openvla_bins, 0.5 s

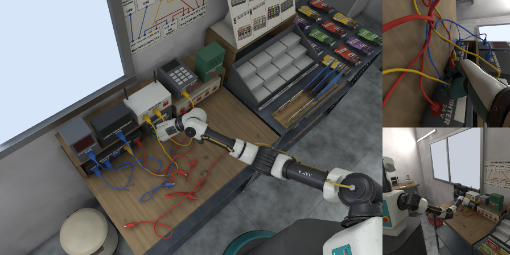R -148 20 1257, -52 -9 85, -72 58 -38, 6, tips 15 31 125, 16 60 126, 7 44 74, -10 40 66, -22 39 60. Base. Camera 1967, 5 -50 -86

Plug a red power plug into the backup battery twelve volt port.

128 128 128 128 128 128 0 130 152 119 131 109 118 128 129 124 128 128 124 129 128 124 128 128 128
